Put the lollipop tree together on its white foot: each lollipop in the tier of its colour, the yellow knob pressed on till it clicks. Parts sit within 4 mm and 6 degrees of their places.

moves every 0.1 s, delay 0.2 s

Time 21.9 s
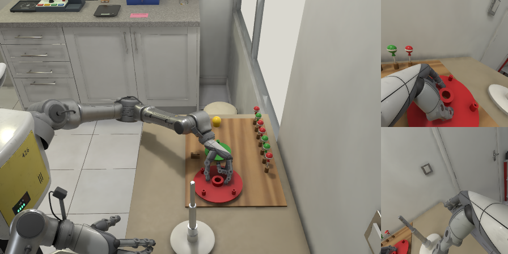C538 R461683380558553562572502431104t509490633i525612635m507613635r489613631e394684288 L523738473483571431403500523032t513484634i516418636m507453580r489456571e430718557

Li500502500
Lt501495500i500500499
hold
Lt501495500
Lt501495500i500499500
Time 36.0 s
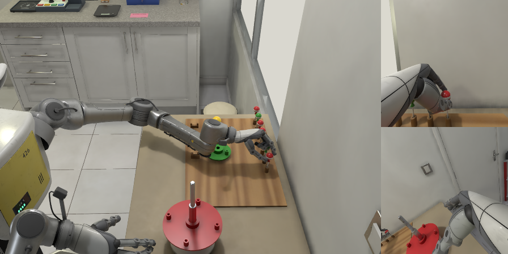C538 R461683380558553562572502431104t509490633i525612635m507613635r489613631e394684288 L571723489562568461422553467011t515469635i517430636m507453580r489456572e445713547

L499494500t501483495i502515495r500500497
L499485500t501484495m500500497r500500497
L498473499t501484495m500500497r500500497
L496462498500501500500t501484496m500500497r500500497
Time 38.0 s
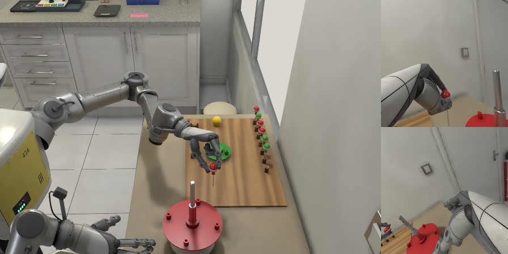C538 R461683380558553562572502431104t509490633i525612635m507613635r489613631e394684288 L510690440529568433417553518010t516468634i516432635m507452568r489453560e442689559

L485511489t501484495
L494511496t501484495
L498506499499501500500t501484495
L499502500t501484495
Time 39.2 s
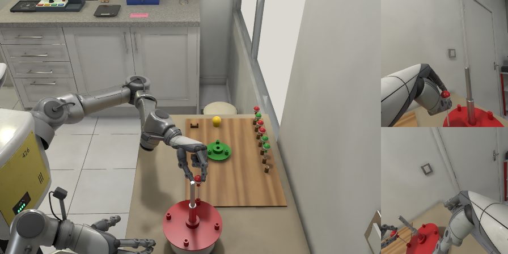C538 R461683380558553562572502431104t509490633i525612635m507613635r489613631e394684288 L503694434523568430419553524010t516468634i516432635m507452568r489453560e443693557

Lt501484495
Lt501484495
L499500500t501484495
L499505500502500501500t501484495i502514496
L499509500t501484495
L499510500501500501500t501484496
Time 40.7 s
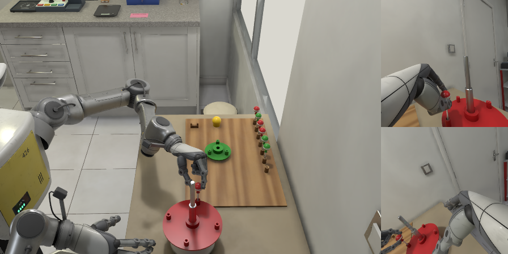C538 R461683380558553562572502431104t509490633i525612635m507613635r489613631e394684288 L503702434522569431418551525010t516468634i516431635m507452568r489453560e442697557

Lt500501500i500499500
hold
Li500499500
Lt500501500
Lt500503500i500497500
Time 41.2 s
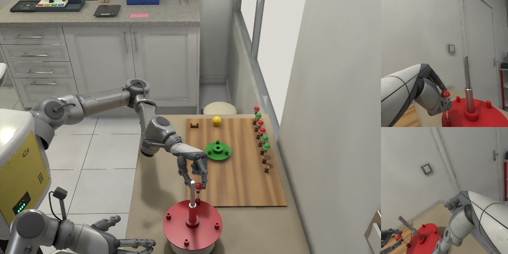C538 R461683380558553562572502431104t509490633i525612635m507613635r489613631e394684288 L503702434522569431418551525013t515469634i516429636m507452568r489453560e442697557

Lt499507500i500493500m500501504r500502503
Lt499505500i500494500m500501506r500503507
Li500497500m500500506r500503507
L499498501t500501500m499500507r500501506
L497491506m499500506r500500504
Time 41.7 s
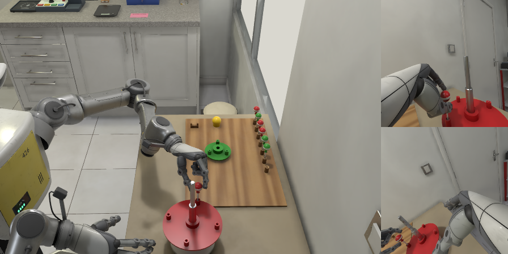C538 R461683380558553562572502431104t509490633i525612635m507613635r489613631e394684288 L503702434522569431418551525021t514475634i516423636m507453572r489456565e442697557

L495481512m500500502r500500503
L493472518m500500502
L495469524500499500500m500500502
L504477533499494501500
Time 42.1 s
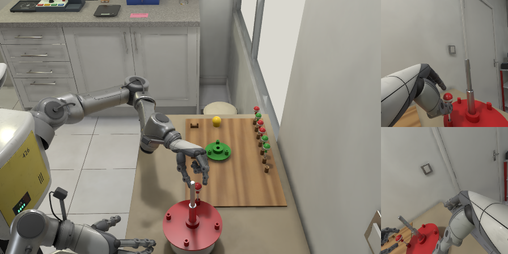C538 R461683380558553562572502431104t509490633i525612635m507613635r489613631e394684288 L502697437522569431418551525022t514476634i516422636m507453578r489456571e439690561

L515490540498490502500e478484519
L523501544497487502500e478495517
L526506544496485502500e481503513
L527509543496484503500
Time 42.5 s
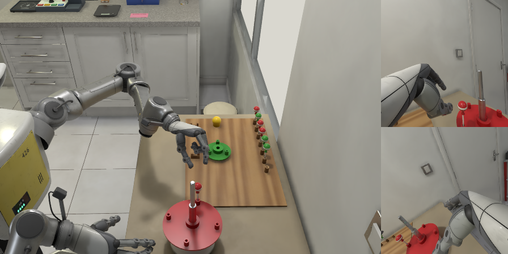C538 R461682380558553562572502431104t509490633i525612635m507613635r489613631e394684288 L506690452528568432415550516022t514476634i516422636m507453580r489456571e430682569

L527509543496484503500
L526510543496484503500
L527509543496484502500
L527509543496484502500e495507502
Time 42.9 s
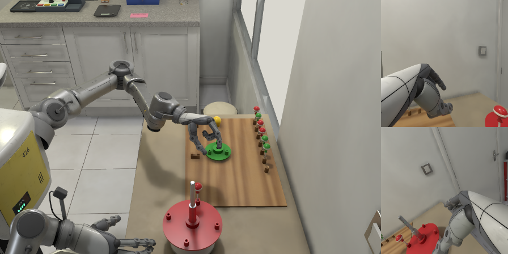C538 R461683380558553562572502431104t509490633i525612635m507613635r489613631e394684288 L518693471539566436412546493022t514476634i516422636m507453580r489456571e424685573

L527509542496484503500e498507500
L527509542497484503500e501509498
L527509542497484503500e501510498
L527509542496484502500e503510497
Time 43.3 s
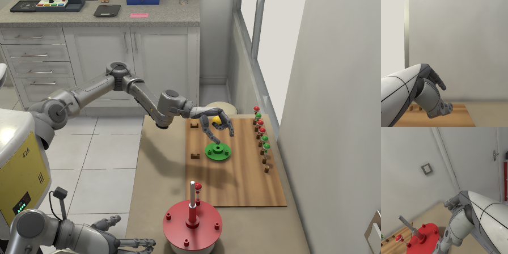C538 R461682380558553562572502431104t509490633i525612635m507613635r489613631e394684288 L530697489550564442414541471022t514476634i516422636m507453580r489456571e422688574

L527508542496484502500
L527509542496484503500
L528508542497484503500
L528509541497484503500e513511490
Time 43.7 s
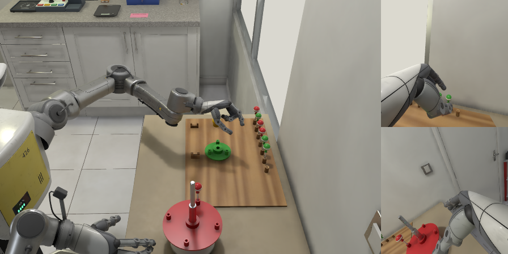C538 R461683380558553562572502431104t509490633i525612635m507613635r489613631e394684288 L543701508560563451421536450022t514476634i516422636m507453580r489456571e423691573

L528511539496483502500e515512488
L529518529496483502500
L529524517496483503500
L525524505497486503500
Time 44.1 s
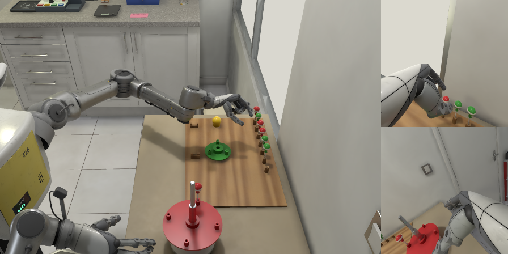C538 R461683380558553562572502431104t509490633i525612635m507613635r489613631e394684288 L556706526567563462434529431022t514476634i516422636m507453580r489456571e428696568

L518520497498490502500
L508510495
L501503497500498500500
hold
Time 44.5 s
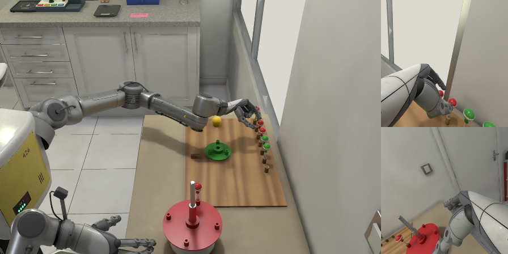C538 R462683380558553562572502431104t509490633i525612635m507613635r489613631e394684288 L566716529571565471446523419022t514476634i516422636m507453580r489456571e436704560

hold
hold
hold
L499498499
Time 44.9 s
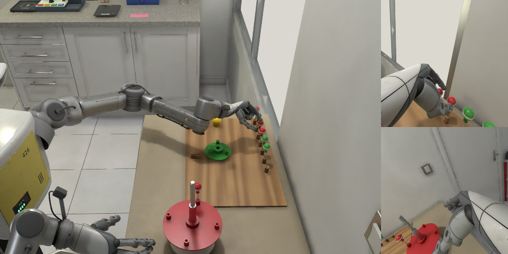C538 R461683380558553562572502431104t509490633i525612635m507613635r489613631e394684288 L566716529571565472446523419022t514476634i516422636m507453580r489456571e436704560

L499498499
hold
hold
L504505497
L510511495501500499500
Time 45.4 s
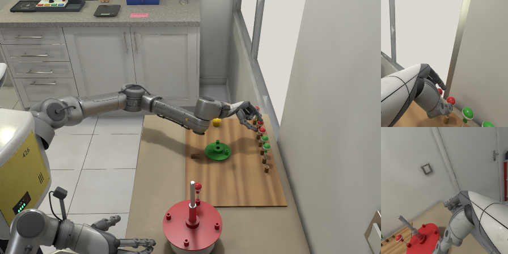C538 R461683380558553562572502431104t509490633i525612635m507613635r489613631e394684288 L566716528571565472446523419022t514476634i516422636m507453580r489456571e437704560

L512515494
L510515495
L505509497
hold
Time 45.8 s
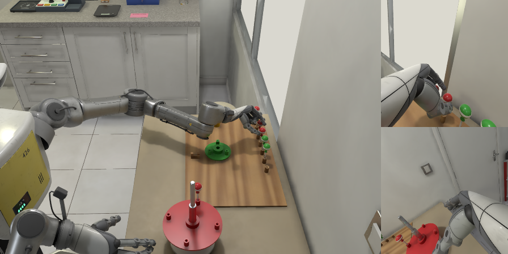C538 R462683380558553562572502431104t509490633i525612635m507613635r489613631e394684288 L571722526571564472446524419022t514476634i516422636m507453580r489456571e440708555

hold
hold
hold
hold
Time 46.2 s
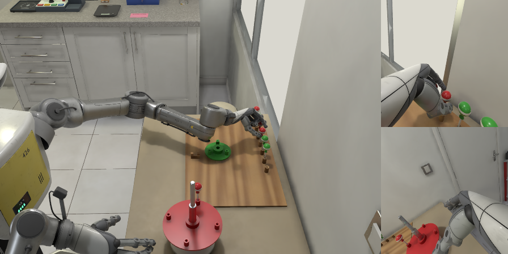C538 R461683380558553562572502431104t509490633i525612635m507613635r489613631e394684288 L571723526571564472447524419022t514476634i516422636m507453580r489456571e440709554

Lt501497500i500504500
Lt501496500i500506500
Lt501496500i500506500
Lt501497501i500506500
Lt500497501i500506500
Lt500496500i500506500
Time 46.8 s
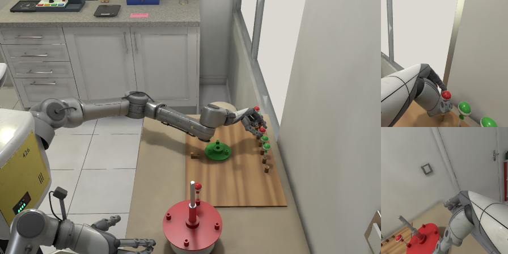C538 R461683380558553562572502431104t509490633i525612635m507613635r489613631e394684288 L571723526571564472447524419014t515471634i517429636m507453580r489456571e440709554

Lt500498499i500503499
Lt501492498i501508498m500500499r500500499
Lt501486496i502513495m500500496r500500497
Lt501483495i502516495
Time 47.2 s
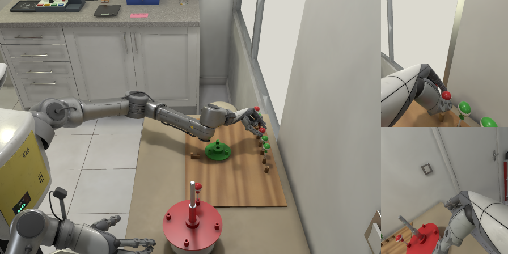C538 R461683380558553562572502431104t509490633i525612635m507613635r489613631e394684288 L571723526571564472447524419012t515470634i517432636m507453579r489456570e440709554

L499494499t501483495m500500497r500500497e504495499
L499485499t501483495m500500497r500500497e503491501
L498473499t501484496i503516495m500500497r500500497e504487502
L497464498t501484496m500500497r500500497e506483502
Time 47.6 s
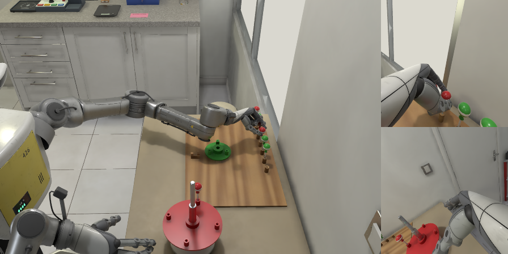C538 R462683380558553562572502431104t509490633i525612635m507613635r489613631e394684288 L571721526572564472447524419010t515469634i516432636m507452575r489456567e441707555

L491464489499502500500t501484496m500500497r500499497e503482505
L480471474500507500500t501484496m500500497r500499497
L472480463500511500500t501484496m500500497
L469485458500512500500t501484496m500500497r500499498
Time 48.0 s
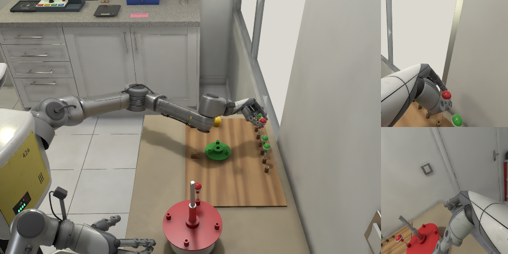C538 R461683380558553562572502431104t509490633i525612635m507613635r489613631e394684288 L567707521570564469443524421010t515469634i517432636m507452571r489455563e440700558

L468488456500513500500t501484496m500499497e494494507
L468488456500513501500t501484496r500499499e495492507
L467488456500513501500t501484495r500499499e497493505
L467488455500513500500t501484495e499496502
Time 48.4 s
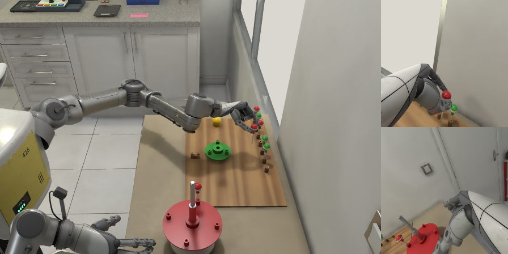C538 R461683380558553562572502431104t509490633i525612635m507613635r489613631e394684288 L554702503564564457430524432011t515469634i517432636m507451568r489454561e437698562

L468487456500513500500t501484495e501496500
L468488456500513501500t501485496e503495499
L468488456499513501500t501485496e505495497
L468487456499513500500t501485496e507496495
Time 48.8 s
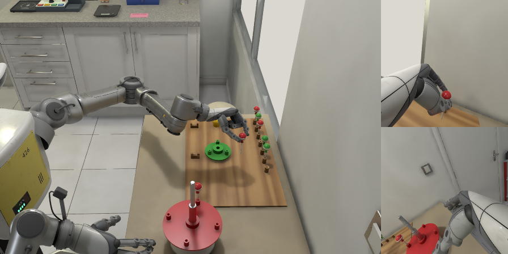C538 R461683380558553562572502431104t509490633i525612635m507613635r489613631e394684288 L540697484555564447419524446011t515469634i517432636m507451567r489454560e437696562

L468487455500513500500t501485496e509497493
L468488455500513500500t501485496e511498491
L470488455500513500500t501485496e514499487
L473489454500513501500t501485496e517500484
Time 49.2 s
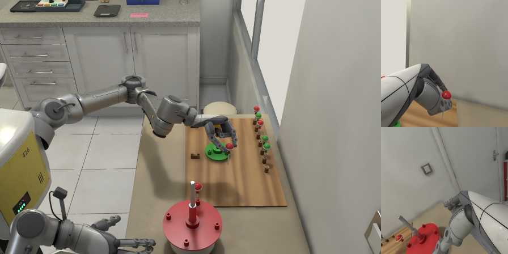C538 R461683380558553562572502431104t509490633i525612635m507613635r489613631e394684288 L527692464545564438411524461011t515469634i517432636m507451567r489454560e440694560

L478490451500513501500t501485496e521500479
L484493448500513500500t501485496e524503473
L490495446499514500500t502485496e525505469
L496497445499514500500t502485496e526504464
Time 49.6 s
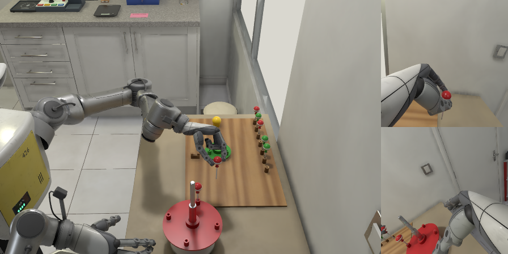C538 R461683380558553562572502431104t509490633i525612635m507613635r489613631e394684288 L517688443532565431405524478011t515469634i517432636m507451567r489454560e448694551

L501498446500513500500t502485496
L503498446500512500500t502485496
L503503455499510500500t502485496
L502512471499506500500t502485496
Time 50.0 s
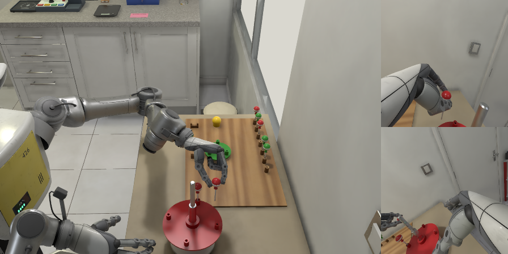C538 R461683380558553562572502431104t509490633i525612635m507613635r489613631e394684288 L516688420518565426403524497011t515469634i517432636m507451567r489454560e459696536

L501516486499503500500t502485496
L500513496t502485496
L499507501t502485496
Lt502485496
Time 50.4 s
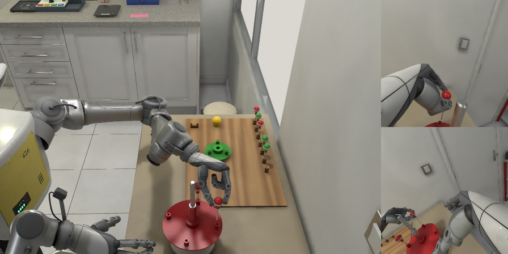C538 R461683380558553562572502431104t509490633i525612635m507613635r489613631e394684288 L517693411513564425403523503011t515469634i517432636m507451567r489454560e461700529

Lt502485496
Lt502485496
Lt502485496
hold
hold
L499499502
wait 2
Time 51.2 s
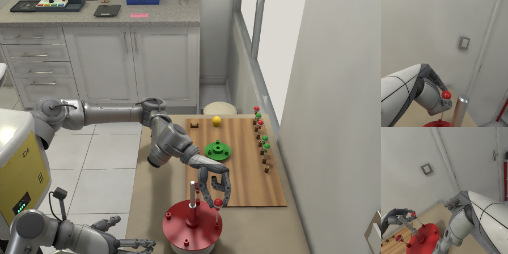C538 R461683380558553562572502431104t509490633i525612635m507613635r489613631e394684288 L517694411513564424403523503011t515469634i517432636m507451567r489454560e461701530

hold
L499505500501500499500e500500500
L500510500
L500511501501500499500
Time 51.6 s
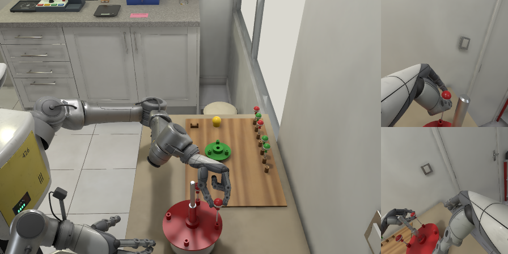C538 R461683380558553562572502431104t509490633i525612635m507613635r489613631e394684288 L517695411514565425403524503011t515469634i517432636m507451567r489454560e461701530

L499511501
L499511501
L499512500
L499508500
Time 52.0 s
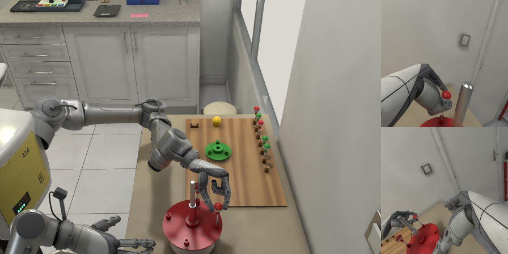C538 R461683380558553562572502431104t509490633i525612635m507613635r489613631e394684288 L517700412514565425403525503011t515469634i517432636m507451567r489454560e459704530

hold
hold
hold
hold
